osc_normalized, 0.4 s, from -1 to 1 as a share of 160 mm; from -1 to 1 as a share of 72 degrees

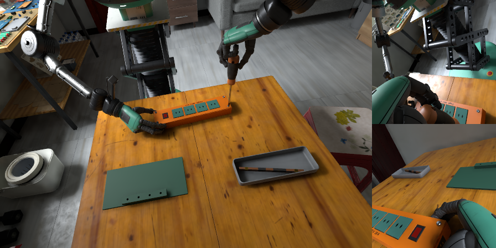R 475 31 705, -24 80 -55, 96 28 -1, 68, tips 15 7 125, 24 91 125, 6 90 125, -10 43 56, -22 42 51. L 481 305 898, 2 -8 -100, 66 75 -5, 23, tips 16 -29 124, 24 -65 125, 6 -68 126, -10 -43 56, -21 -38 54. Base. Camera 969 127 1237, -64 1 -77, 13 99 -10

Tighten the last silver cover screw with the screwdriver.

[0.000, 0.000, 0.000, 0.000, 0.000, 0.000, -0.11, 0.000, 0.000, 0.000, 0.000, 0.000, 0.000, 0.000, 0.000, 0.000, 0.000, 0.000, 0.000, 0.000, 0.000, 0.000, -0.020, -0.024, -0.004, 0.005, 0.002, 0.658, 0.83, 0.000, 0.000, 0.000, 0.000, 0.000, 0.000, 0.000, 0.000, 0.000, 0.000, 0.000, 0.000, 0.000, 0.000, 0.000, 0.000, 0.000, 0.000]
